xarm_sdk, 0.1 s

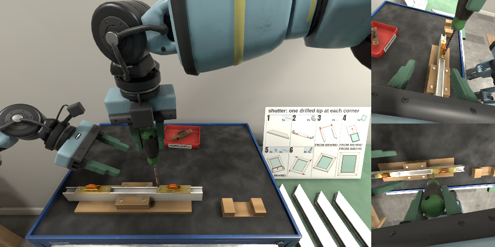R 373 74 231, 0 -1 -100, 15 -99 0, 34. L 406 173 142, 1 -82 -57, -100 1 -2, 70. Base. Head 0 38. Camera 121 0 480, 79 0 -61, 0 -100 0
right.set_servo_cartesian([372.8, 73.9, 231.0, 179.7, 0.2, 8.8])
right.set_gripper_position(259)
left.set_servo_cartesian([406.0, 172.6, 141.8, -178.1, -55.3, -91.9])
left.set_gripper_position(540)
base.move(0.0, 0.0, 0.0)
head.move(0.1, 37.9)

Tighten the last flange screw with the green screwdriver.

right.set_servo_cartesian([372.8, 73.8, 231.0, 180.2, 0.0, 38.3])
right.set_gripper_position(11)
left.set_servo_cartesian([405.4, 172.5, 141.6, -178.1, -55.3, -91.9])
base.move(0.0, -0.1, 0.0)
